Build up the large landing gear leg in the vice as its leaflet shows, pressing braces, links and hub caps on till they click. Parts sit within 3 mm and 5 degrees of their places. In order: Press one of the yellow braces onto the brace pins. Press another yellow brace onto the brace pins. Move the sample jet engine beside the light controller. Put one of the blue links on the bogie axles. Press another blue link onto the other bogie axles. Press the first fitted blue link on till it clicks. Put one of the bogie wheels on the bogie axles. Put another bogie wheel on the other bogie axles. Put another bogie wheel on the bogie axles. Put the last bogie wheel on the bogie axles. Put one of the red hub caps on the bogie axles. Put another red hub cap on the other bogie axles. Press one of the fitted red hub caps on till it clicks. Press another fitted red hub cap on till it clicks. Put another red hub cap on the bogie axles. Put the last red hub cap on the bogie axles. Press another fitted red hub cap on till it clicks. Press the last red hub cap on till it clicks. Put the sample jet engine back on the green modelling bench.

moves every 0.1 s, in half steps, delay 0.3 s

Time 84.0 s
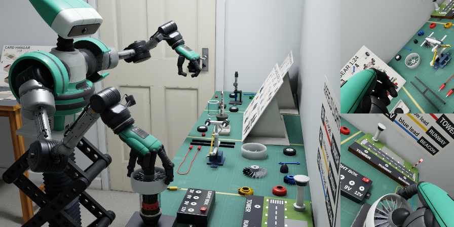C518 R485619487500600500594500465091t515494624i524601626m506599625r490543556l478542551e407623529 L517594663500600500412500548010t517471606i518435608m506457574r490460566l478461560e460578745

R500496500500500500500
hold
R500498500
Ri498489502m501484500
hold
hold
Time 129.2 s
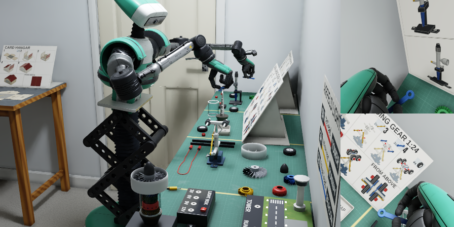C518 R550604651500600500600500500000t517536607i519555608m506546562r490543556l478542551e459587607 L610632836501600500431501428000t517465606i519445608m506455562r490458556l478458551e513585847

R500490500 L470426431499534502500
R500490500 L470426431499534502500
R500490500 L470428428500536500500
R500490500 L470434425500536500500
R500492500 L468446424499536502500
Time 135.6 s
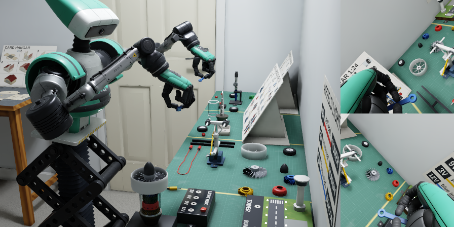C518 R505595550500600500600500501000t517536607i519555608m506546562r490543556l478542551e419586506 L533594657500600500413500549000t518464606i520445609m506455562r490457556l478458551e478581739

R513500510509510507500 L504506495496500502500
R522502517519520515500 L507512491493500502500
R530502521524522519500 L511516489492500501500
R530502521524522519500 L511516489492500501500
R528502522522524517500 L509516489490500503500
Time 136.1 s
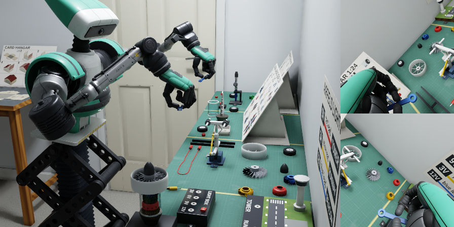C518 R507595551497600505600504496000t517536607i519555608m506546562r490543556l478542551e421586507 L533595656499600498413500549000t518464606i520445609m506455562r490457556l478458551e478581739

R527504521522524517500 L507514488490500503500
R527502521522524517500 L509514489492500501500
R528502519522524517500 L509516489492500501500
R528504519522524517500 L509516489490500503500
R527506521524522519500 L509516489490500503500
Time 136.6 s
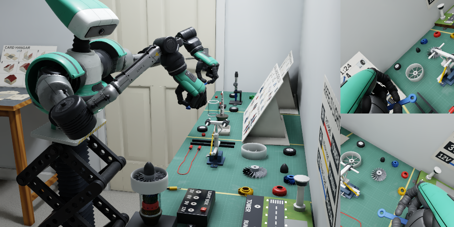C518 R514596558483594529595524478000t517536607i519555608m506546562r490543556l478542551e434588512 L536600652497599490413503549000t518464606i520445609m506455562r490457556l478458551e478583739

R524504521524522519500 L510514487492500501500
R525504520522524517500 L509514489492500501500
R525504520522524517500 L509516489490500503500
R525504520522524517500 L509516489490500503500
R524504521523524516500 L509516489492500501500
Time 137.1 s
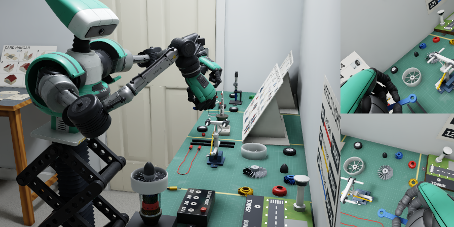C518 R521596564477582553582545466000t517536607i519555608m506546562r490543556l478542551e443589517 L538604649496598482413505549000t518464606i520445609m506455562r490457556l478458551e478585739

R524506521525524517500 L509514489492500501500
R524510519524524519500 L510514487490500503500
R522514517522524517500 L510516487490500503500
R519520518522522517500 L509516489493500502500
R516524515524522519500 L509514489493500502500
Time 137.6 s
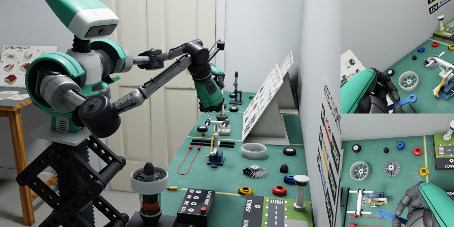C518 R528597571479564574565566461000t517536607i519555608m506546562r490543556l478542551e449591522 L541608645494596474413507549000t518464606i520445609m506455562r490457556l478458551e478587738

R513530513524524519500 L509514489492500501500
R510538510522524517500e488524499 L509516489492500501500t501497499i500505496
R505548507523524516500 L509516489490500503500
R502556501525524517500 L510516487490500503500
R500560503524524519500 L508514486492500501500
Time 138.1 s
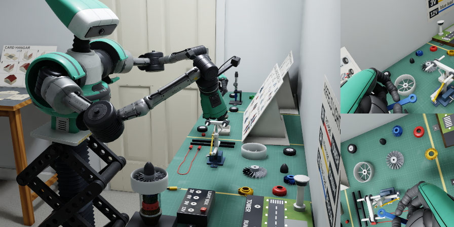C518 R533603576487544589544583466000t517536607i519555608m506546562r490543556l478542551e451596526 L543613642491594467413509548000t518464606i520445609m506455562r490457556l478458551e478590737

R499560504524524519500 L509514489492498501500
R499552512524522519500 L510516490490498503500
R501544518522522517500 L509516489490500503500
R503530528522524517500 L507516488492500501500
R504520537524524519500 L509516489492500501500t501495497i501503499
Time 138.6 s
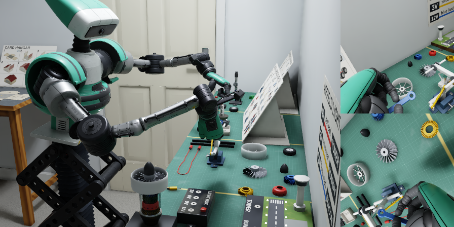C518 R534618577503522598522595478000t517536607i519555608m506546562r490543556l478542551e445605525 L546617638490591460412511547000t518465607i519446607m506455562r490457556l478458551e479592736

R505510542524522519500 L509516489492500501500
R508504542520520516500 L509514489493500502500
R505500527513514510500 L505508494496500502500
hold
L500500500
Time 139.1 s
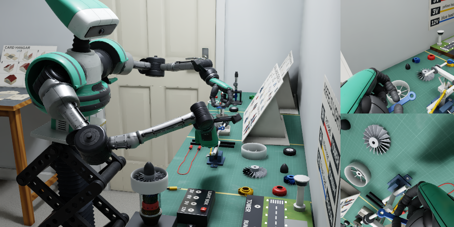C518 R536623586521503598503600497000t517536607i519555608m506546562r490543556l478542551e442614527 L548621635488587453412513546000t519465606i519446608m506455562r490457556l478458551e479595734

hold
R500500500500500500500
R499500502502508501500
R498498503504516501500
R496498502506520502500
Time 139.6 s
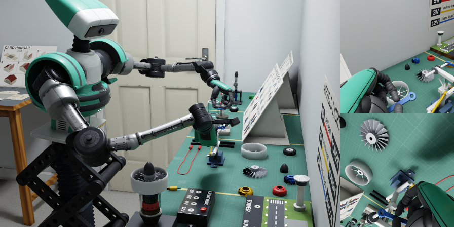C518 R537623588526500597500600500000t517536607i519555608m506546562r490543556l478542551e441615528 L549622634487587451412513546000t519465606i520446608m506455562r490457556l478458551e480596734

R496498502506520502500
R498500503506520502500
R498500503504520501500
R496498505504520501500
R496500505506520502500e480502487
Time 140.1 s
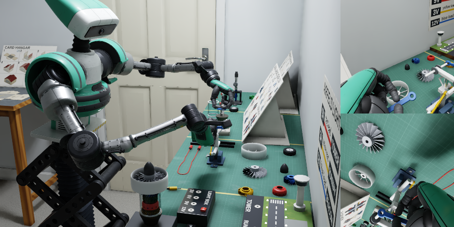C518 R537623589540496592499600505000t517536607i519555608m506546562r490543556l478542551e437618526 L549622634487587451412513546000t519465606i520446608m506455562r490457556l478458551e480596734

R498500506506518502500
R498500509504514501500
R499498507502508501500
hold
hold
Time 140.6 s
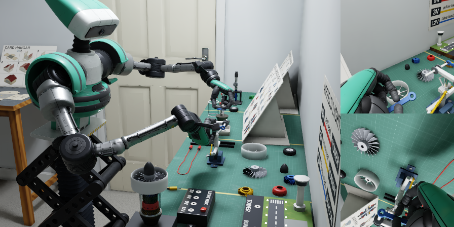C518 R537623590556493583499600510000t517536607i519555608m506546562r490543556l478542551e431619524 L549622634487587452412513546000t519465606i520446608m506455562r490457556l478458551e480597734

Rt500506496i501495498
hold
R502498504501504498500
R504498508501506498500
R501500511 Lt500495497
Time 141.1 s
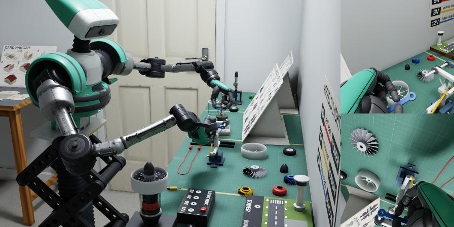C518 R537622591558493581498599510000t517536606i519555609m506546562r490543556l478542551e431619523 L549622634487587452412513546000t519465606i520446608m506455562r490457556l478458551e480597734

R503500512500502500500
R503500515500500500500
R500498500
hold
Rt501505499i501494497
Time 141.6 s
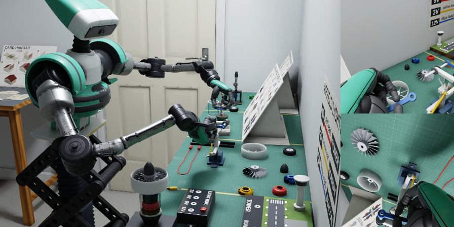C518 R538622592560492579500599511000t517536605i519555609m506546562r490543556l478542551e431620524 L548622634487587452412513546000t518465606i520445608m506455562r490457556l478458551e480597734

R499500502
hold
hold
R497500490
R495500483
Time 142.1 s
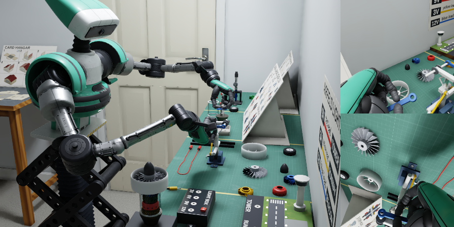C518 R538622592560492580500599511000t517536606i519555609m506546562r490543556l478542551e431620524 L549622634487587452412513546000t518464606i520445608m506455562r490457556l478458551e480597734

R496500486
hold
hold
hold
R502498501496500505500
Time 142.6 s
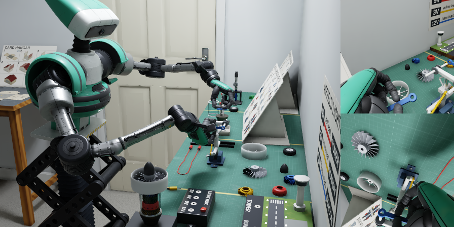C518 R537622589560492580499599511000t517536606i519555609m506546562r490543556l478542551e429620523 L549622634487587452412513546000t518464606i520445608m506455562r490457556l478458551e480597734

R500496503495498509500
R502496507494498511500
R503498510495498509500t501504498i501494495
R502498507
R502498501499500502500
hold
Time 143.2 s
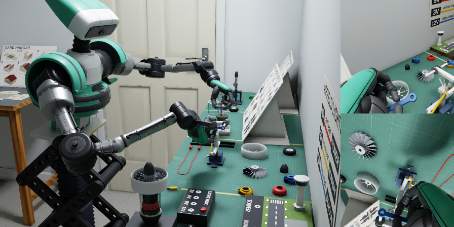C518 R537622590559497580494600508000t517536606i519555609m506546562r490543556l478542551e432618523 L549622634487587452412513546000t518464606i520445608m506455562r490457556l478458551e480597734

hold
R500500500501500498500
R500502503507500495500
R501502506513498493500
R501500508511498493500
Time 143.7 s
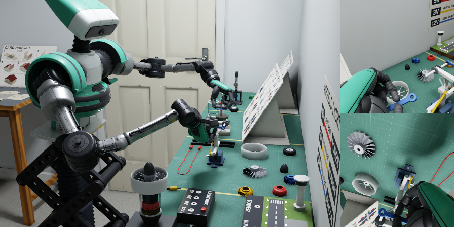C518 R538622591559500581492599506000t517536606i519555609m506546562r490543556l478542551e433617524 L549622634487587452412513546000t518464606i520445608m506455562r490457556l478458551e480597734

R501500511
R501500511
R503500512
R503500510500492500500
R502500504500482500500
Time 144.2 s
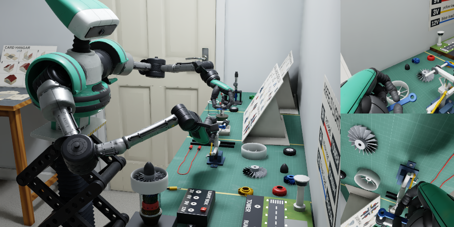C518 R538622592558492581496599513000t517536606i519555608m506546562r490543556l478542551e432620525 L549622634487587452412513546000t518464606i520445608m506455562r490457556l478458551e480597734

R502500501498474499500
R504500501497470498500
R504500501498468499500t500503500
R503500502498470499500i501495497m500499501r500500501l500499501
R503500502497470498500
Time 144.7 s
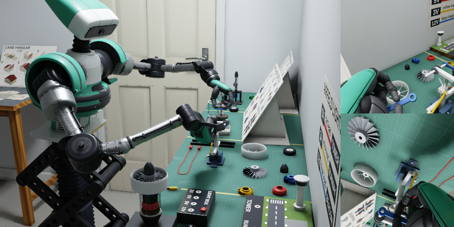C518 R538622594548492587495599512000t517536606i519554608m506546562r490543556l478542551e436620527 L548622634487587452412513546000t518464606i520445608m506455562r490457556l478458551e480597734

R503500502496468499500m500499502r500499502l501499501
R505500504496468499500
R503500505497468498500
R503500505498470499500
R503500505498470499500
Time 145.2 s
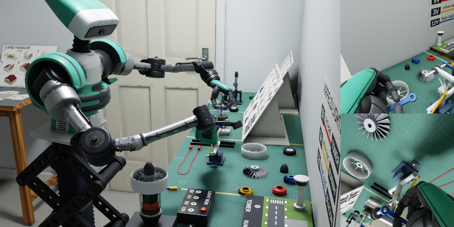C518 R538622594521493597494599508000t517536605i519554608m506544564r490543557l478541552e445616532 L549622634487587452412513546000t518464606i520445608m506455562r490457556l478458551e480597734

R505500507497468498500
R504500508496470499500
R503500510497488500500
R501500511500504500500t502504500i501494496r499501499
R500498500500500500500m500501499l500501499
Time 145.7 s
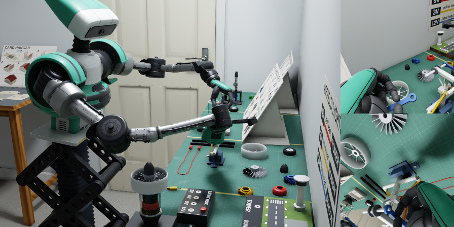C518 R537622594493495600494600505000t516536605i519554608m506544564r490542558l479541552e457609540 L548622634487587452412513546000t518464606i520445608m506455562r490457556l478458551e480597734

hold
hold
R499500502
hold
hold
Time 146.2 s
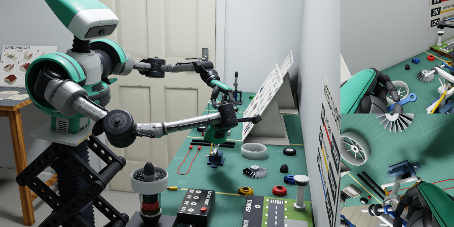C518 R537622595487496599493600503000t516536606i519555609m506545564r490543557l478542551e460607542 L549622634487587452412513546000t518464606i520445608m506455562r490457556l478458551e480597734

R498500499t502503500i501494496m500500499r500500499
R498500496t501501500i501498498
Rt500499500i500501500m500500501r500500501
Rm500500501r500500501
Rt500498500i500502500
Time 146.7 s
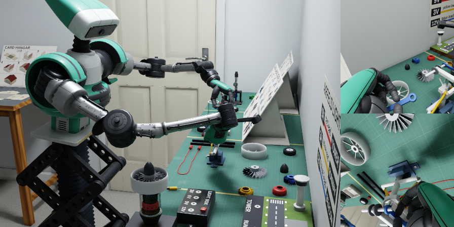C518 R537622595487496599493600503000t516536606i519554609m506545563r490543556l478542551e460607542 L549622634487587452412513546000t518464606i520445608m506455562r490457556l478458551e480597734

Rt500497500i500502499
R500498500t500494501i499506499m500500501r500499501l500499501
Rt501492502i499509499m500499505r500500503
Rt501496501m500500506r500498506l501498505
Rt501499500m500500506r500499504l500499504
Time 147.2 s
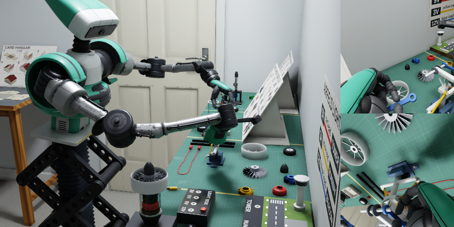C518 R537622594487496599493600503003t516533606i519557608m506545564r490543557l478542551e459607542 L549622634487587452412513546000t518464606i520445608m506455562r490457556l478458551e480597734

Rm500499505r500501503
Rm500499504r500500502l500500502
Rr500500502
R498500499l501500502
R497498490m500500501r500499501
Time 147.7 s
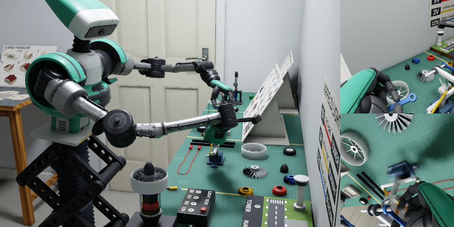C518 R537622594487496599493600503012t517528607i518566608m506544572r490542563l478540556e460607542 L549622634487587452412513546000t518464606i520445608m506455562r490457556l478458551e480597734

R495496483r500499501l500500502
R494490488r500499501
R494484495
R494478498l501499501
R494478501
hold
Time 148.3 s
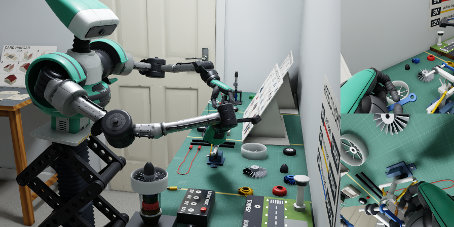C518 R536621592487496599493600503011t517528607i518566608m506544574r490540565l478540559e459607541 L549622634487587452412513546000t518464606i520445608m506455562r490457556l478458551e480597734

R499496502
hold
hold
hold
R501498506
R501498508
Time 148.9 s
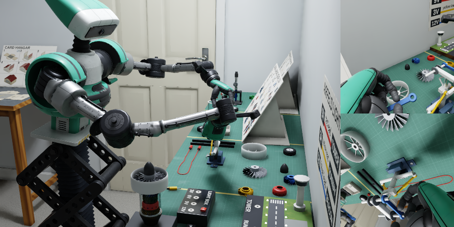C518 R536618592487496599493600503012t517528607i518566608m506544574r490540566l479539560e458606540 L549622634487587452412513546000t518464606i520445608m506455562r490457556l478458551e480597734

R503500510
R503500510
R503500510
R501500508
R501500508
R501498511
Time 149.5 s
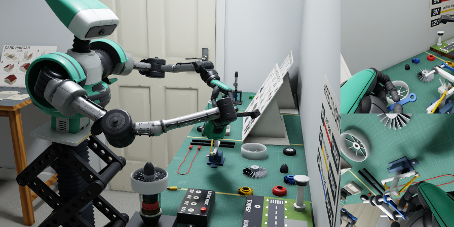C518 R536618594487496599493600503012t517528607i518566608m506544574r490540566l479539560e459606541 L549622634487587452412513546000t518464606i520445608m506455562r490457556l478458551e480597734

R501498511
R503498510
R501500508
R501500508
R501500508
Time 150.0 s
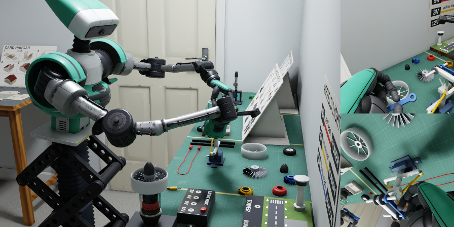C518 R537618596487496599493600503012t517528607i518566608m506544574r490540566l479539560e460606542 L549622634487587452412513546000t518464606i520445608m506455562r490457556l478458551e480597734

R503500510
R503498510
R503498512
R505498517
R505498519i499501502
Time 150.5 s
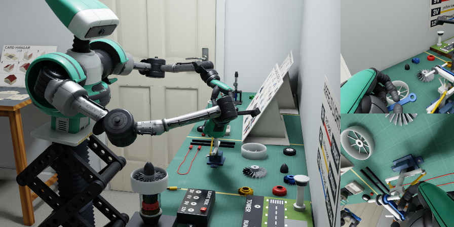C518 R537618598487496599493600503011t517528607i518565607m506544574r490540566l479539560e460606543 L549622634487587452412513546000t518464606i520445608m506455562r490457556l478458551e480597734

R506498522i499501503
hold
R506496522i499502504
R507496521
Ri499503505
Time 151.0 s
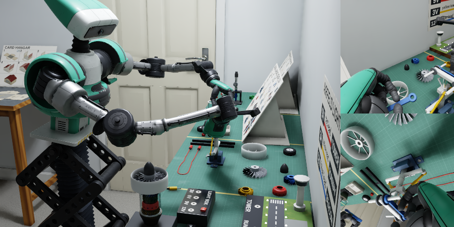C518 R537618599487497599493600503011t517528607i518565606m506544574r490540566l479539560e460606543 L548622633487587452412513546000t518464606i520445608m506455562r490457556l478458551e480597734

hold
R500496500501496496500 L503478505499496507500
R492496461501496493500i499504505 L505438507497490520500
R484498439496494486500 L505410507495486529500
R484500439490490477500i500500499 L502400501495484532500
R491498457487486472500i500498497 L498406496495484532500
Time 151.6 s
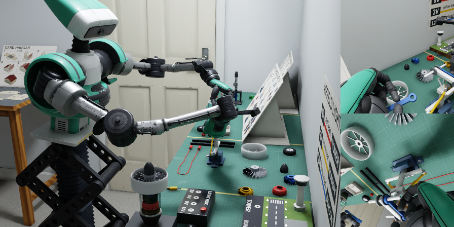C518 R537618598487497599493600502011t517529607i517565608m506544574r490540566l479539560e460606543 L548620634486586452411511545000t518464606i520445608m506455562r490457556l478458551e480596733

R497498472485486470500 L498422496495484532500
R498500483485488470500 L502442497495482532500
R498498486483488469500e487492477 L502458497495482532500
R498498486485486468500 L499470494495484532500
R498498486486486469500 L497478490495484532500
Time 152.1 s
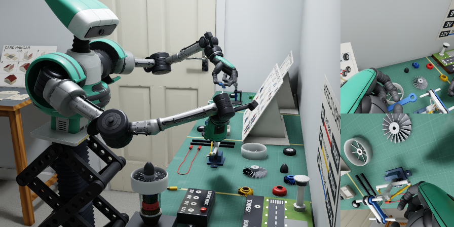C518 R534618586478510597514599493012t517528607i517566608m506544574r490540566l479539560e457605537 L548596634471578444406487531000t518464606i519445608m506455562r490457556l478458551e487590728

R497500488485488470500 L497486490494484531500e511486486
R497500488485488470500 L499492492494484531500
R497498490485488470500 L499496492495484532500
R497498490485488470500 L496502489495484532500
R496500489485488470500 L496504489497484530500
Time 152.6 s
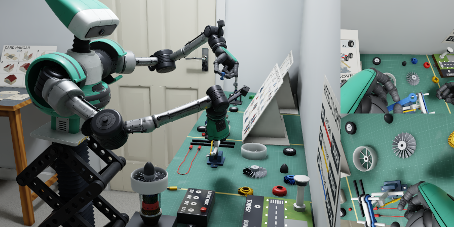C518 R534619582473530591543589483012t517528607i517566608m506544574r490540566l479539560e453604531 L548588632459564435410460518000t518464606i519445608m506455562r490457556l478458551e491586722

R497500488486488469500 L497508490497484530500
R497498488485488468500 L497514490495484532500
R496498489483488469500 L496520492495484532500
R496500489485488470500 L498528493494482531500
R496500489485486470500 L498536493494482531500
